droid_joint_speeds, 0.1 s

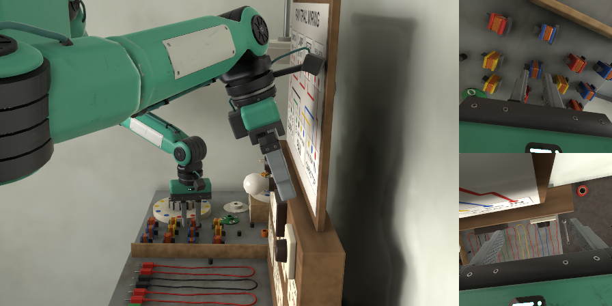R joints 70 54 -73 118 -118 86 -118, 573 -247 409, 35 0 -94, 0 -100 0, 110. L joints 1 48 -37 104 39 -74 -43, 383 341 58, 0 0 -100, -98 -18 0, 25. Torso joints 896. Base. Camera 502 -928 653, -1 96 -30, 100 1 1

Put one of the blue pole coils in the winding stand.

[0.00, 0.00, 0.00, 0.00, 0.00, 0.00, 0.00, 0.00, 0.02, -0.07, -0.04, -0.13, -0.04, 0.07, -0.04, 0.77, 0.000, 0.000, 0.000, 0.00]
